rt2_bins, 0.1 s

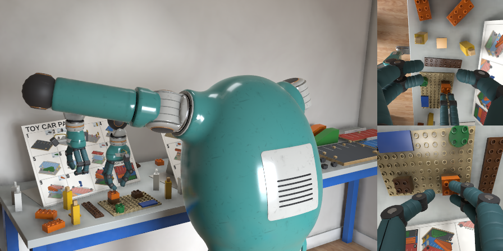R 434 207 77, 0 0 -100, -5 100 0, 21, tips 0 -16 146, 12 21 149, -12 22 149. L 398 372 159, 1 0 -100, 100 5 1, 43, tips 0 31 130, 12 -29 131, -12 -30 131. Base. Camera -1074 863 714, 82 -51 -25, -53 -85 3

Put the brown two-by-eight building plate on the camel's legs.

0 128 128 128 128 128 128 225 128 128 128 128 128 128 128 128 128 128 128 128 128 128 128 168 128 128 128 128 128 128 128 128 128 128 128 128
